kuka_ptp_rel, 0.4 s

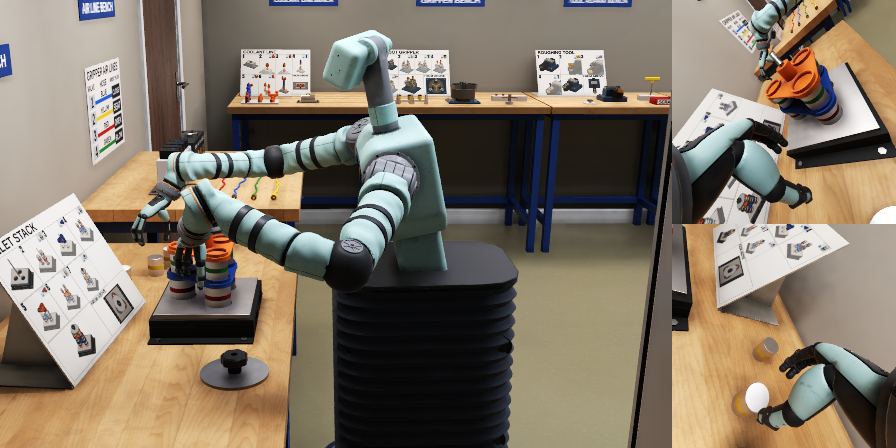R joints 72 45 -49 80 83 -71 31, 654 -132 96, 0 0 -100, 83 55 0, 52, tips 13 7 104, 18 72 105, 3 72 105. L joints 30 74 -2 107 125 -91 -2, 479 334 162, 0 0 -100, -55 84 0, 58, tips 12 -4 105, 18 -74 105, 3 -74 105. Torso joints 177. Base. Camera 225 1801 707, -2 -96 -28, -100 2 0

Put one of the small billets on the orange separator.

R: PTP_REL {A1 -0.46, A2 -0.35, A3 -0.11, A4 -0.23, A5 -0.65, A6 0.58, A7 -0.22}
R: GRIP(52.7)
L: GRIP(57.9)
